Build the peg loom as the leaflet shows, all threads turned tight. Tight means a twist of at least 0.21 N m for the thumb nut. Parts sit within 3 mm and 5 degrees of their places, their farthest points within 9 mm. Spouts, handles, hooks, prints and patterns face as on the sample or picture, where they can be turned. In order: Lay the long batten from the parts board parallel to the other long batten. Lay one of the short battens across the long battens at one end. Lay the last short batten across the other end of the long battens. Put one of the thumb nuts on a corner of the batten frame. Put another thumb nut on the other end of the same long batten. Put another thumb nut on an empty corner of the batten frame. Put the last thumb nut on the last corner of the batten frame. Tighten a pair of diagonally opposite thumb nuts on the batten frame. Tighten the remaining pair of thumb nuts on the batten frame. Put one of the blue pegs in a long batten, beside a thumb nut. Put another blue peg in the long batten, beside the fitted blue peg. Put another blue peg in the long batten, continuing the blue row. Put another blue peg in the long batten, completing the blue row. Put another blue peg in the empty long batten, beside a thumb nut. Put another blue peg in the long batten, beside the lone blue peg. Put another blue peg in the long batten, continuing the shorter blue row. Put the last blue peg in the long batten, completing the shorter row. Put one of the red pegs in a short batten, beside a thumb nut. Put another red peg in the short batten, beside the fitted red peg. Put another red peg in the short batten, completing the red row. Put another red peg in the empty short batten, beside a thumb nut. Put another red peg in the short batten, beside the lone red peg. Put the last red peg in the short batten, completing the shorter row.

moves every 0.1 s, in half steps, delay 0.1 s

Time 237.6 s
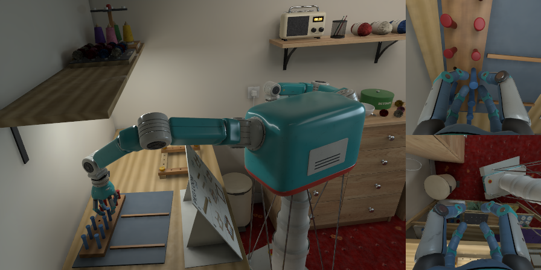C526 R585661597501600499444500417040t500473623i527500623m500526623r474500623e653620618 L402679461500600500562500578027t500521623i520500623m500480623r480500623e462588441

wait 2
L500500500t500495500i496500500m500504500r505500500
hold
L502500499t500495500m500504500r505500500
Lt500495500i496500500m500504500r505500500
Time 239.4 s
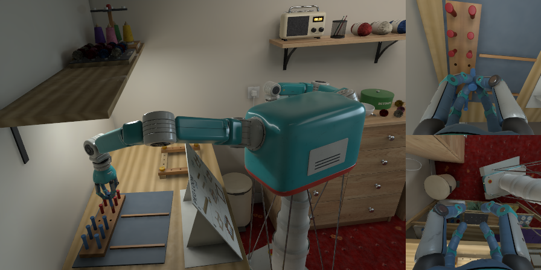C526 R585661597501600499444500417040t500473623i527500623m500526623r474500623e653620618 L406663466500600500562500578006t500509622i511500622m500489622r491500622e467584436

L567498582
L569498582
L567498582
L567498582
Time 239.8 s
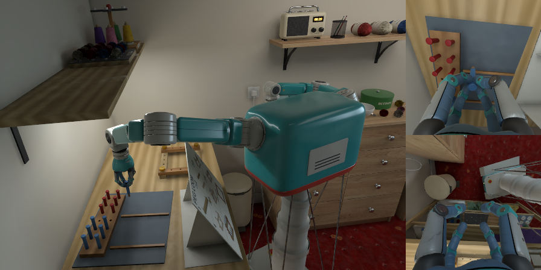C526 R585661597501600499444500417040t500473623i527500623m500526623r474500623e653620618 L420663483500600500562500578006t500509622i511500622m500489622r491500622e467584435

L567498584
L567496582
L567496582
L567498582
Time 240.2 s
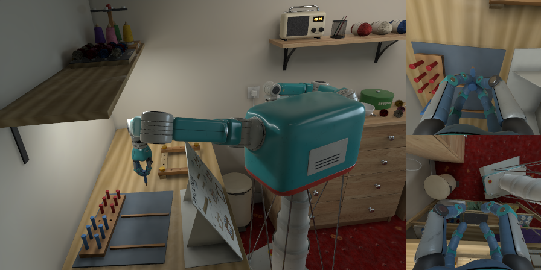C526 R585661597501600499444500417040t500473623i527500623m500526623r474500623e653620618 L434663502500600500562500578006t500509622i511500622m500489622r491500622e463585440

L567498582
L567498582
L567498582502502499500
L567496582e474512575
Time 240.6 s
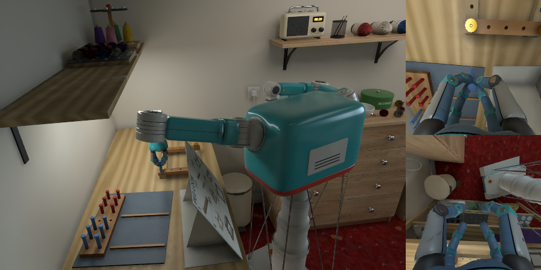C526 R585661597501600499444500417040t500473623i527500623m500526623r474500623e653620618 L448663520500600500562500578006t500509622i511500622m500489622r491500622e457588451

L569496582
L567496582
L567498582
L567498582
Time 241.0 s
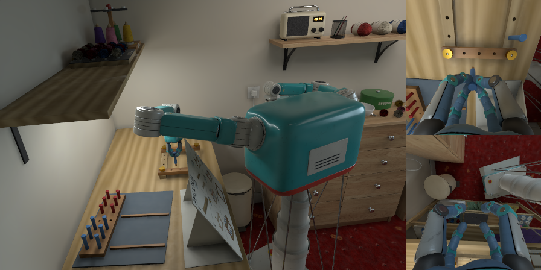C526 R585661597501600499444500417040t500473623i527500623m500526623r474500623e653620618 L463663538500600500563500578006t500509622i511500622m500489622r491500622e452591469

L566498580
L564498581e510506602
L560500574e513508592
L553504564e515514577
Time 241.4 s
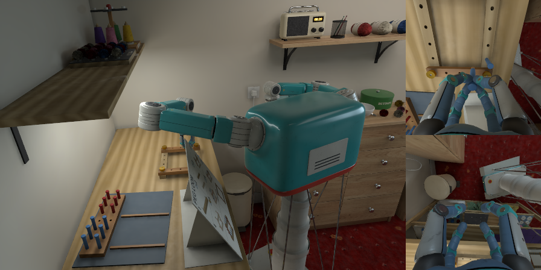C526 R585661597501600499444500417040t500473623i527500623m500526623r474500623e653620618 L477663556500600500563500578006t500509622i511500622m500489622r491500622e452594490

L536528542e514522559
L521550523
L509552510
L502540501500500500500
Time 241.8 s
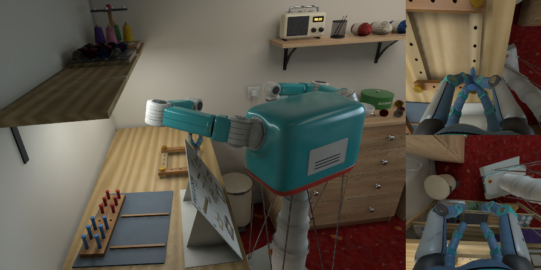C526 R585661597501600499444500417040t500473623i527500623m500526623r474500623e653620618 L485669567500600500563500578006t500509622i511500622m500489622r491500622e454599503

L502518499
L501504498
hold
hold
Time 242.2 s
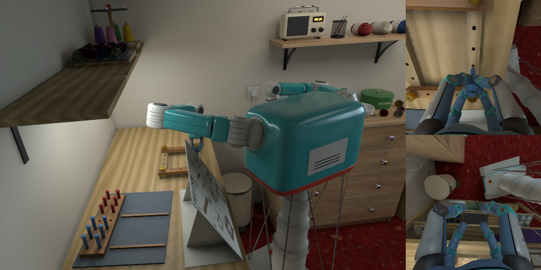C526 R585661597501600499444500417040t500473623i527500623m500526623r474500623e653620618 L486675567500600500563500578006t500509622i511500622m500489622r491500622e455602505

hold
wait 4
L500500500498500501500
L501502504
L503504503498500501500
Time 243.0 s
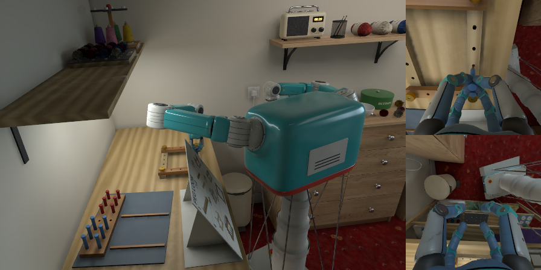C526 R585661597501600499444500417040t500473623i527500623m500526623r474500623e653620618 L485676567500600499563501578006t500509622i511500622m500489622r491500622e455602505

L502506501
L500506500
L500508500
L502510499
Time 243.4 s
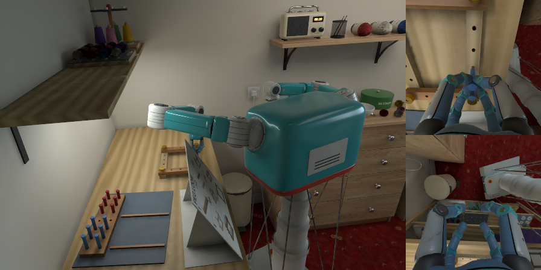C526 R585661597501600499444500417040t500473623i527500623m500526623r474500623e653620618 L486677568500600498563502578006t500509622i511500622m500489622r491500622e455603507

L501512498
L499516498
L499518498
L501520498
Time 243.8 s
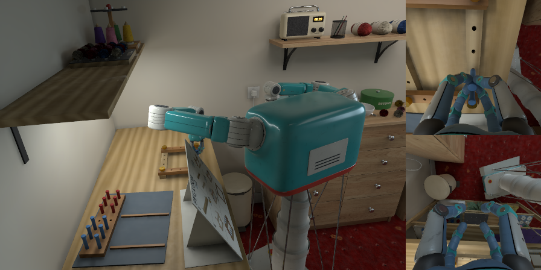C526 R585661597500600499444500417040t500473623i527500623m500526623r474500623e653620618 L486680568499600499563501578006t500509622i511500622m500489622r491500622e455604507

L501520498
L501514498
hold
L499512498
Lt500487492m501522486
Lt500490494i484500490m501517490r516500490
L499504498t500496498i494500497m500506497r506500497
L499498498t500501500i501500500m500499500r499500500
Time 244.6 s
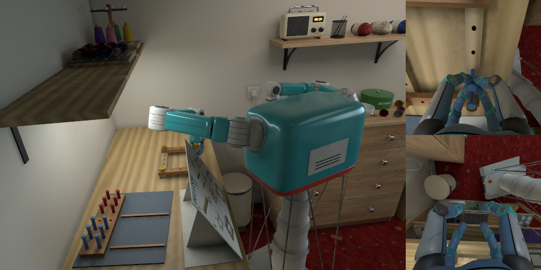C526 R585661597500600499444500417040t500473623i527500623m500526623r474500623e653620618 L486681568499600499563501578007t500509622i511500622m500489622r491500622e455605508

L499494498t500502500i502500500m500498500r498500500
L501490498t500503500i503500500m500497500r497500500
L501476498t500504500i504500500m500496500r497500500
L499460498t500508500i507500500m500493500r492500500
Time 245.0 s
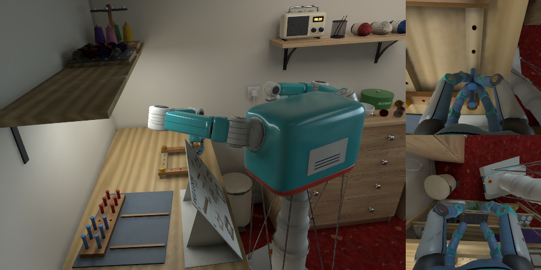C526 R585661597501600499444500417040t500473623i527500623m500526623r474500623e653620618 L486680568500600498563502578013t500512622i514500622m500486622r488500622e455605507

L493442490t500508500i507500500m500494500r492500500
L485434477t500505501i504500501m500497501
L468446455r497500501
L449466436e483472422
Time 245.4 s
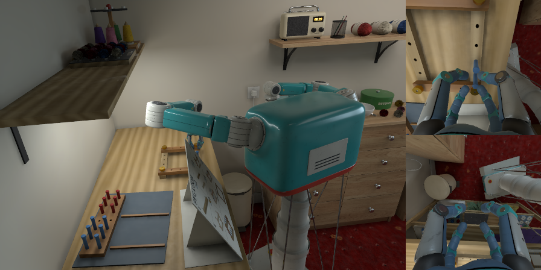C526 R585661597501600499444500417040t500473623i527500623m500526623r474500623e653620618 L483668565500600499563501578027t500520623i521500623m500480623r480500623e454599503

L439484422e485474410
L435494417
L435498417
L435498415
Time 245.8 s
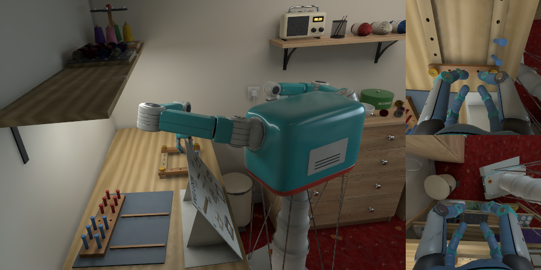C526 R585661597501600499444500417040t500473623i527500623m500526623r474500623e653620618 L470666548500600499563501578026t500520623i520500623m500480623r480500623e451594484

L435498415
L435498417
L435498417
L435498415
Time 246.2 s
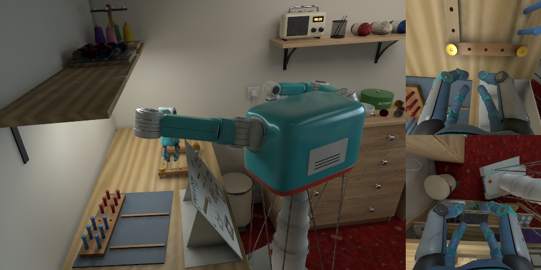C526 R585661597501600499444500417040t500473623i527500623m500526623r474500623e653620618 L456666530500600499563501578026t500520623i520500623m500480623r480500623e453591464

L433498416
L433498418
L435498417
L435498415500500500500
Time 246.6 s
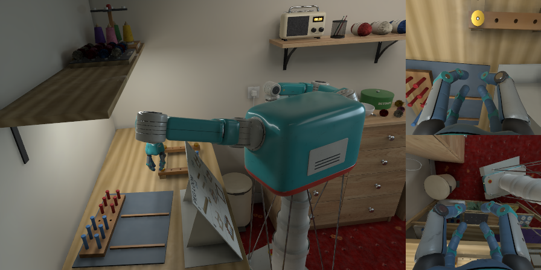C526 R585661597501600499444500417040t500473623i527500623m500526623r474500623e653620618 L441666512500600499563501578026t500520623i520500623m500480623r480500623e458588449

L433498416
L433498418
L433498418
L435498415500500500500
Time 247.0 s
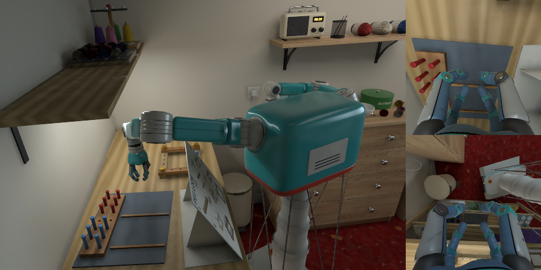C526 R585661597501600499444500417040t500473623i527500623m500526623r474500623e653620618 L427666494500600499563501578026t500520623i520500623m500480623r480500623e464585440

L435498415e511502482
L435498417
L433498418
L433498416500498500500
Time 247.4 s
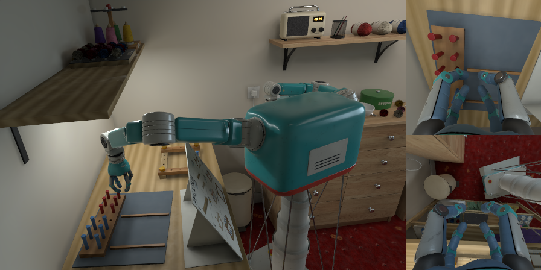C526 R585661597500600499444500417040t500473623i527500623m500526623r474500623e653620618 L413666476500600499563500578026t500520623i520500623m500480623r480500623e466585436

L433498418
L435500417
L439506422
L445516429
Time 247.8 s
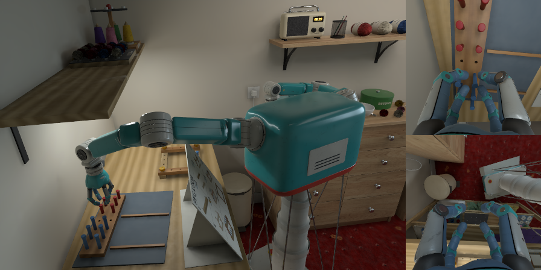C526 R585661597500600499444500417040t500473623i527500623m500526623r474500623e653620618 L398666458500600500562500579026t500520623i520500623m500480623r480500623e464586439

L462534451
L479550473
L492550488
L499538496
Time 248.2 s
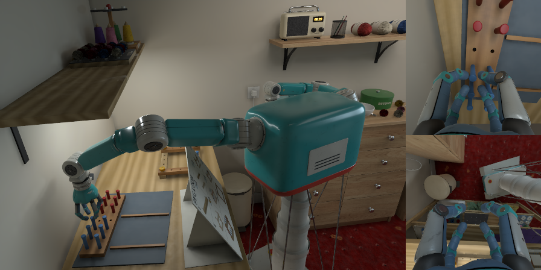C526 R585661597500600499444500417040t500473623i527500623m500526623r474500623e653620618 L391675449500600500562500578026t500520623i520500623m500480623r480500623e458592446

L502520499
hold
L500498500
hold
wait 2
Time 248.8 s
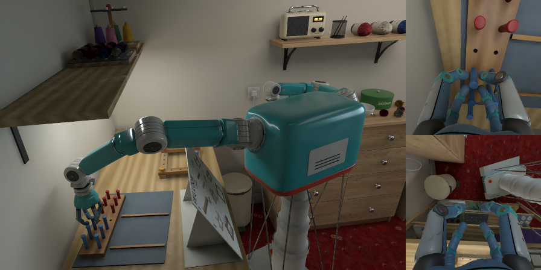C526 R585661597501600499444500417040t500473623i527500623m500526623r474500623e653620618 L391679449500600499562500578026t500520623i520500623m500480623r480500623e457595448

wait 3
L502498499
hold
L500498500
hold
L500498500502500499500t500495500i495500500m500505500r506500500
L500498500
Lt500494500i495500500m500506500r506500500
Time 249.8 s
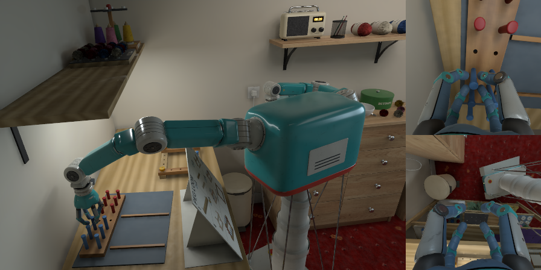C526 R585661597501600499444500417040t500473623i527500623m500526623r474500623e653620618 L391679449500600500562500578022t500517623i519500623m500482623r482500624e457595448

Lt500494500i495500500m500506500r506500500
L500498500t500495500i495500500m500506500r506500500
Lt500495500i495500500m500505500
Lt500499499i498500499m500502499r503500499
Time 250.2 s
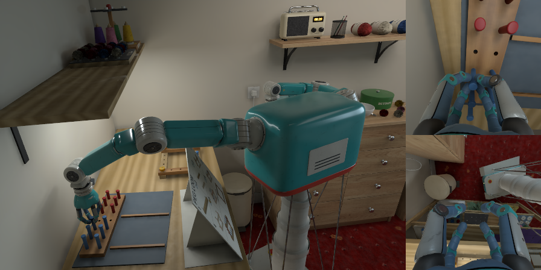C526 R585661597501600499444500417040t500473623i527500623m500526623r474500623e653620618 L391679449500600500562500578010t500511624i513500623m500488624r488500624e457595448

Lt500494496i492500495m500510494r509500494
L500490500t500489493i486500491m500517490r516500490
L502472499t500488493i485500491m500518489r517500489
L502450499m500517490r516500491
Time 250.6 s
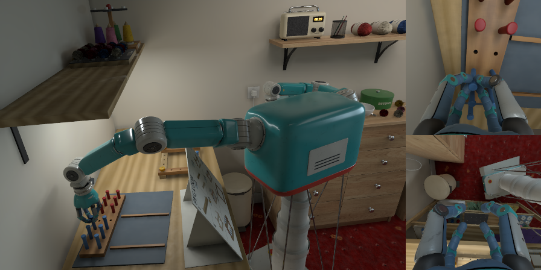C526 R585661597501600499444500417040t500473623i527500623m500526623r474500623e653620618 L391678450500600500562500578007t500510623i511500622m500489623r490500623e457595448

L505430503
L513430517
L525452534
L540476555
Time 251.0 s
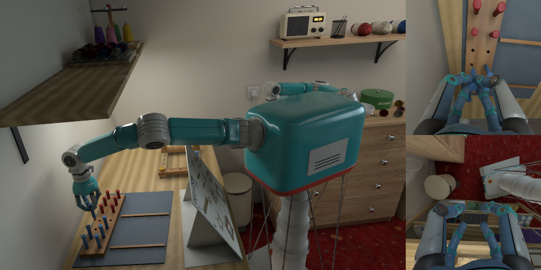C526 R585661597501600499444500417040t500473623i527500623m500526623r474500623e653620618 L393665452500600500562500578007t500510623i511500622m500489623r490500623e460589443

L553490572
L562496581e520490475
L565498585
L564498587
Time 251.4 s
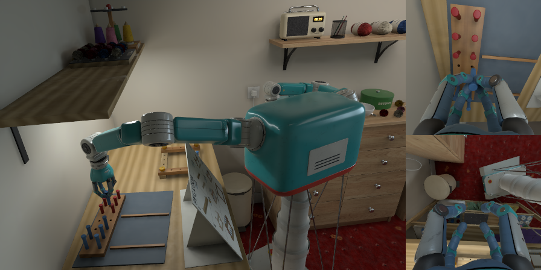C526 R585661597501600499444500417040t500473623i527500623m500526623r474500623e653620618 L404663468500600500562500578007t500510623i511500622m500489623r490500623e465586438

L563498585500500500500
L563496585
L566496587
L566498587
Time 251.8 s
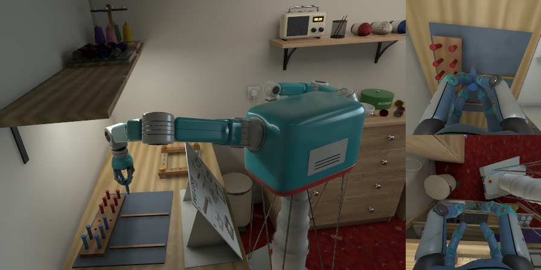C526 R585661597501600499444500417040t500473623i527500623m500526623r474500623e653620618 L418663487500600500562500578007t500510623i511500622m500489623r490500623e465585437

L563498585
L563498585
L565498585
L565498585
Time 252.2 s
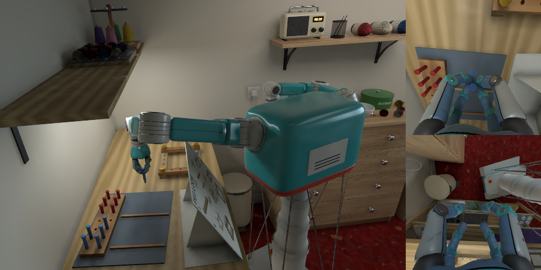C526 R585661597501600499444500417040t500473623i527500623m500526623r474500623e653620618 L432663506500600500562500578007t500510623i511500622m500489623r490500623e462586443

L563498583500502500500
L563498585e473510563
L563496585
L563496585
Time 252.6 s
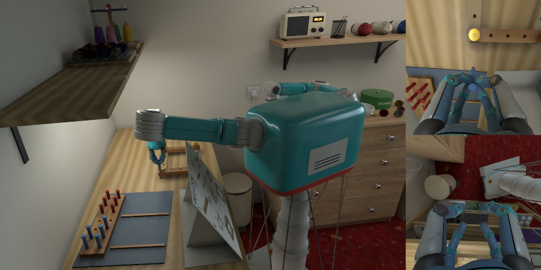C526 R585661597501600499444500417040t500473623i527500623m500526623r474500623e653620618 L446663525500600500563500578007t500510623i511500622m500489623r490500623e456589454

L565498585
L563496585502500499500
L563496585
L565498585e497512595
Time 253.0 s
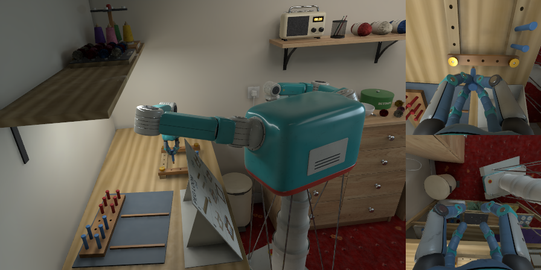C526 R585661597501600499444500417040t500473623i527500623m500526623r474500623e653620618 L459663544500600500563500578007t500510623i511500622m500489623r490500623e452592471

L565498585e504508597
L563498585e511510597
L563496583e516512595
L560498580i487501493r515501491e524508593
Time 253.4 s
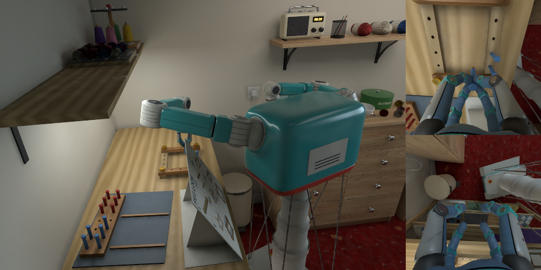C526 R585661597501600499444500417040t500473623i527500623m500526623r474500623e653620618 L473663563500600500563500578007t500510623i511500622m500489623r490500623e452594492

L555500571e527508584
L543516554
L527540536
L513554517
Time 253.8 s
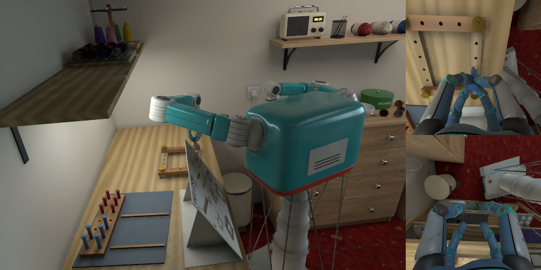C526 R585661597500600499444500417040t500473623i527500623m500526623r474500623e653620618 L484666577500600500563500578007t500510623i511500622m500489623r490500623e457597510

L506548505
L502530499
L501510498i487501493m501517489r515501491
hold
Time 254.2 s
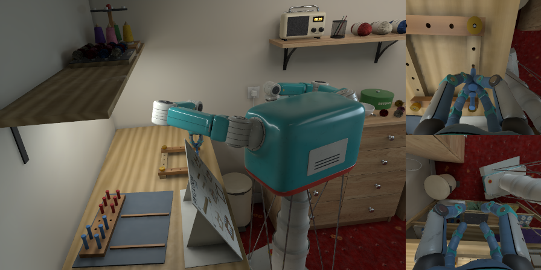C526 R585661597501600499444500417040t500473623i527500623m500526623r474500623e653620618 L485675578500600500563500578007t500510623i511500622m500489623r490500623e458602514

hold
L499498498
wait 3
L501500498
L502502499
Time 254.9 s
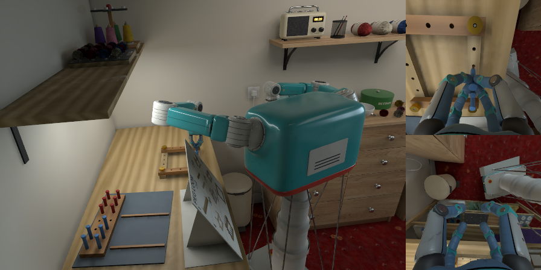C526 R585661597501600499444500417040t500473623i527500623m500526623r474500623e653620618 L485675578500600500563500578007t500510623i511500622m500490623r490500623e458602514

L502504501
L501504502
L500506500
L501508498
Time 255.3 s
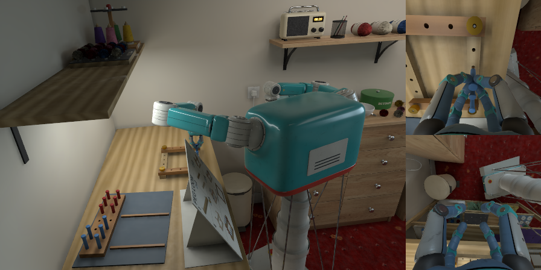C526 R585661597501600499444500417040t500473623i527500623m500526623r474500623e653620618 L485677579500600500563500578007t500510623i511500622m500490623r490500623e459603514

L501510498
L501512498
L499516498t500487493i486501493m501518489r516501491
L499520498t500486492i484501491m501520487r518501489
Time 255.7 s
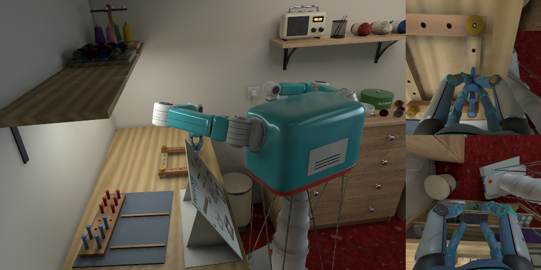C526 R585661597500600499444500417040t500473623i527500623m500526623r474500623e653620618 L485679579500600500563500578007t500510622i511500622m500490622r491500623e459604514

L501522498t500484490i481501489m501522485r520501487
L501520498i480501488m501523484r521501486
L499514498i481501488m501523484r521501486
Li481501488m501523484r521501486
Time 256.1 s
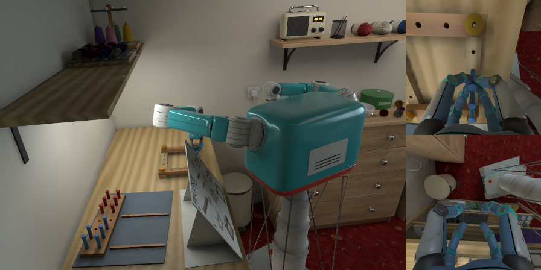C526 R585661597500600499444500417040t500473623i527500623m500526623r474500623e653620618 L485682579500600501563499578006t500509622i511500622m500490622r491500622e459606515

Li481501488m501523484r521501486
Li481501489m501523485r521501486
Lt500488493i485501492m501518489r516501490
L499504496t500496498i495500498m500507497r506500497
L499498496t500501500i501500500m500499500r499500500
L499494498t500502500i502500500m500498500r498500500
L501490498t500503500i503500500m500497500r497500500
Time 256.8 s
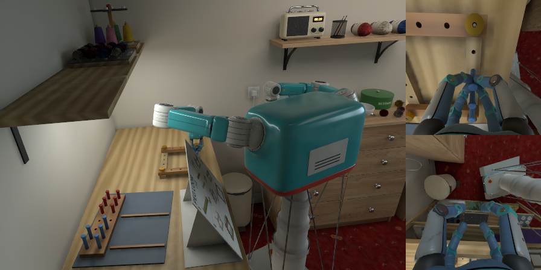C526 R585661597501600499444500417040t500473623i527500623m500526623r474500623e653620618 L485681579500600501563500578008t500511623i512500622m500489623r490500623e459606515

L501476498t500504500i504500500m500496500r496500500
L499458498t500507500i507500500m500493500r492500500
L496438493t500506500i507500500r493500500
L490426482i504500500
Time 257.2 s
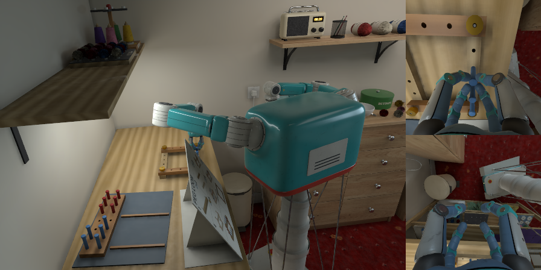C526 R585661597501600499444500417040t500473623i527500623m500526623r474500623e653620618 L485677579500600500563500578018t500516623i516500622m500485623r485500623e459604514

L478444463i502500501
L466472443
L452490425
L444496410e476482407
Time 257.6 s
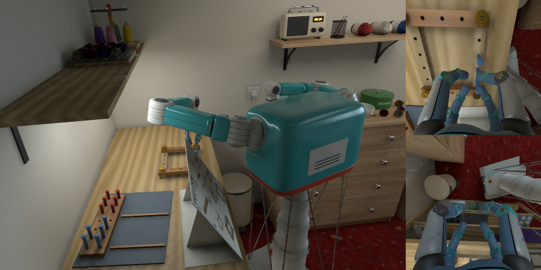C526 R585661597500600499444500417040t500473623i527500623m500526623r474500623e653620618 L480666572500600500563500578026t500520623i521500623m500481623r480500623e455598505

L442496405
L442498405
L440500405
L441498407
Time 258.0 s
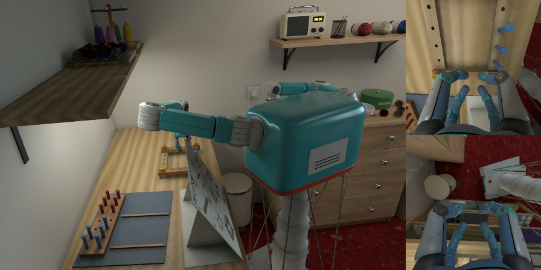C526 R585661597501600499444500417040t500473623i527500623m500526623r474500623e653620618 L468666552500600501563500578026t500520623i521500623m500480623r480500623e451594484

L441496407
L441496407
L440498405
L442498405
